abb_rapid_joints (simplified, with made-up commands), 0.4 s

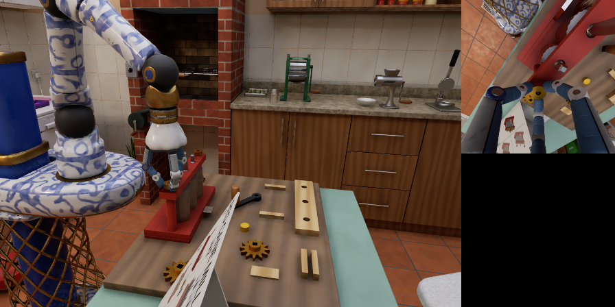R joints 53 14 32 113 -9 54 -27, 419 -166 177, 1 0 -100, 98 18 1, 21, tips 0 -18 146, 17 8 146, -16 10 146. Torso joints 525. Base. Camera 688 -783 496, -18 92 -35, 98 20 1
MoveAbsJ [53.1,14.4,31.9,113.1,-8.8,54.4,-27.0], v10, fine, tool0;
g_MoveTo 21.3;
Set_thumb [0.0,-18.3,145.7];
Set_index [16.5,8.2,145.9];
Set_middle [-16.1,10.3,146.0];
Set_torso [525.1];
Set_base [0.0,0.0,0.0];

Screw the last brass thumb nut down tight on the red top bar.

MoveAbsJ [46.9,13.7,24.7,112.8,-6.7,54.5,20.7], v80, fine, tool0;
g_MoveTo 6.4;
Set_thumb [0.0,-5.2,138.9];
Set_index [-2.3,0.8,136.0];
Set_middle [0.4,-2.1,136.1];
Set_base [0.2,-0.2,0.0];
